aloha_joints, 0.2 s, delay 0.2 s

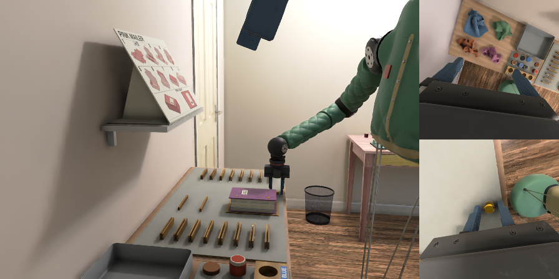R joints -11 65 -26 124 48 -76 -42, 433 -425 23, 0 0 -100, -99 10 0, 38. L joints 33 110 -29 104 105 -70 7, 586 762 604, 36 2 -93, 4 -100 0, 110. Torso joints 869. Base. Camera 599 1050 573, 9 -97 -21, -100 -9 -1
[0.570, 1.926, -0.501, 1.821, 1.835, -1.218, 0.122, 1.00, -0.197, 1.139, -0.445, 2.156, 0.832, -1.323, -0.730, 0.34, 0.869, 0.000, 0.000, 0.000]

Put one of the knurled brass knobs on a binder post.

[0.570, 1.925, -0.501, 1.821, 1.835, -1.218, 0.122, 1.00, -0.195, 1.138, -0.446, 2.156, 0.832, -1.326, -0.729, 0.00, 0.869, 0.000, 0.000, 0.000]
